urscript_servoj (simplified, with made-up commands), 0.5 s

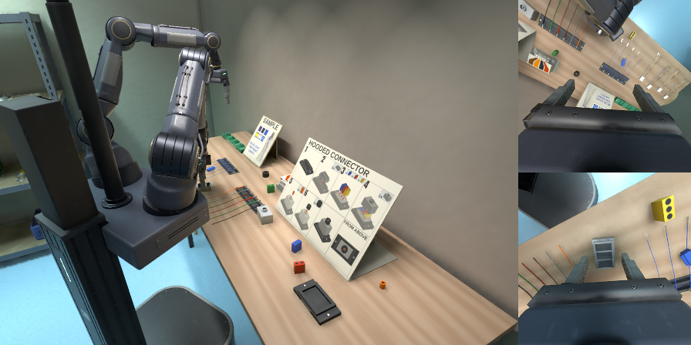R joints -39 67 -5 99 -25 29 106, 380 66 45, 0 0 -100, 72 69 0, 62. L joints -26 36 -1 71 -18 82 29, 510 64 370, 0 0 -100, 0 100 0, 110. Torso joints 558. Base. Camera -399 -830 669, 71 54 -46, 59 -81 -4
right: servoj([-0.6873, 1.1629, -0.0901, 1.7275, -0.4290, 0.5033, 1.8548])
right: rq_move(112)
left: servoj([-0.4531, 0.6259, -0.0129, 1.2414, -0.3112, 1.4358, 0.5094])
left: rq_move(0)
set_torso([0.558])
set_base([0.000, 0.000, 0.0000])

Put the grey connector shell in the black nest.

right: servoj([-0.6737, 1.2167, -0.0902, 1.7148, -0.4619, 0.4664, 1.8830])
right: rq_move(205)
